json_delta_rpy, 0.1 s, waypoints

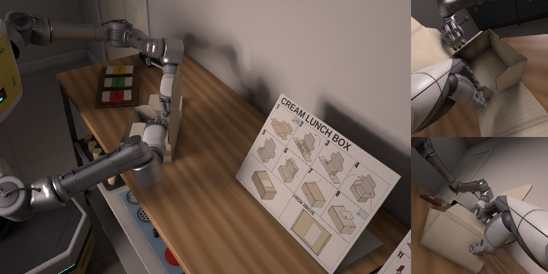R 664 -113 82, -3 73 -69, -3 69 73, 63, tips 12 11 134, 25 91 136, 6 89 135, -11 88 131. L 665 83 44, 0 0 -100, -8 100 0, 0, tips 18 -43 122, 20 -57 123, 7 -49 68, -11 -46 60. Base. Camera 929 -1182 920, -8 79 -60, 99 10 0

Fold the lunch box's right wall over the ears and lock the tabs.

{"right": {"position": {"x": 0.0, "y": 0.0, "z": -4.0}, "rotation": {"roll": -3.0, "pitch": -0.2, "yaw": 0.0}, "grip": 0.55, "thumb": {"thumb_x": 0.0, "thumb_y": 8.0, "thumb_z": 0.0}, "index": {"index_x": 0.0, "index_y": -3.0, "index_z": 0.0}, "middle": {"middle_x": 0.0, "middle_y": -2.0, "middle_z": 0.0}, "ring": {"ring_x": 0.0, "ring_y": -2.0, "ring_z": 0.0}}, "left": {"position": {"x": 0.0, "y": 0.3, "z": -4.2}, "rotation": {"roll": 0.1, "pitch": -0.1, "yaw": 0.2}, "thumb": {"thumb_x": 3.0, "thumb_y": -19.0, "thumb_z": -9.0}, "index": {"index_x": 3.1, "index_y": 15.7, "index_z": -8.8}, "middle": {"middle_x": 0.0, "middle_y": 0.6, "middle_z": 0.3}, "ring": {"ring_x": -0.2, "ring_y": 0.8, "ring_z": 0.7}}, "base": {"forward": 0.6, "left": 0.1, "turn_left": 0.0}}
